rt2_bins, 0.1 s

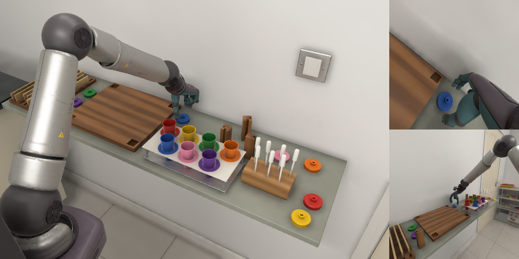R 666 -153 49, -1 -1 -100, 97 -24 -1, 69, tips 15 5 125, 24 88 125, 6 89 125, -10 40 66, -21 39 59. Base. Camera -289 -422 762, 76 18 -63, 23 -97 -1

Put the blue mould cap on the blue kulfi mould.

0 128 128 128 128 128 128 72 128 128 128 128 128 128 128 128 128 128 128 128 128 128 128 128 128 128
